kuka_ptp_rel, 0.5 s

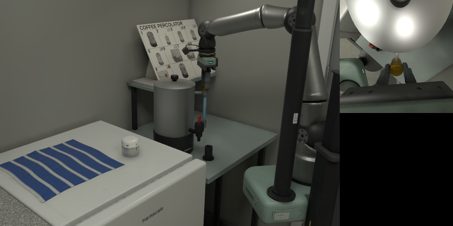R joints -17 12 26 94 -6 75 131, 405 294 286, 0 0 -100, 100 4 0, 31. Torso joints 396. Base. Camera -1017 660 686, 93 -14 -34, -15 -99 1

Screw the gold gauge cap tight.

PTP_REL {A1 -3.99, A2 -0.35, A3 -4.80, A4 0.01, A5 1.26, A6 -0.04, A7 35.71}
GRIP(1.0)
